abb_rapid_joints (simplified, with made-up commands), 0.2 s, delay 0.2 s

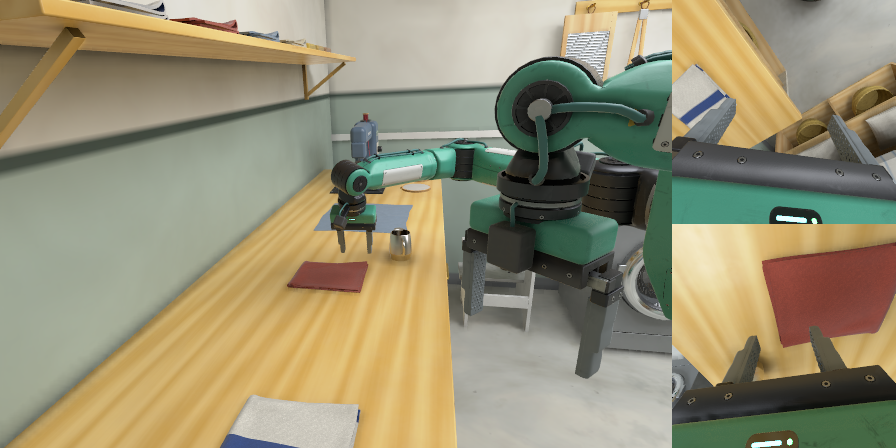R joints 87 97 -85 98 80 -102 133, 381 -703 101, -17 -19 -97, 74 -68 0, 59. L joints 114 3 -94 68 113 -96 66, 607 -81 285, 0 0 -100, 0 100 0, 110. Torso joints 608. Camera 928 113 522, -48 -81 -34, -85 53 -5
T_ROB_R: MoveAbsJ [86.7,96.8,-84.5,98.1,79.6,-102.0,132.6], v10, fine, tool0;
T_ROB_R: g_MoveTo 59.4;
T_ROB_L: MoveAbsJ [113.6,2.9,-93.6,68.5,112.7,-96.3,66.2], v10, fine, tool0;
T_ROB_L: g_MoveTo 110.0;
Set_torso [607.6];

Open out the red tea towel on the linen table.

T_ROB_R: MoveAbsJ [84.6,89.3,-84.8,92.2,79.5,-100.6,137.1], v150, fine, tool0;
T_ROB_R: g_MoveTo 59.6;
T_ROB_L: MoveAbsJ [113.7,3.0,-93.5,68.8,112.8,-96.4,66.4], v10, fine, tool0;
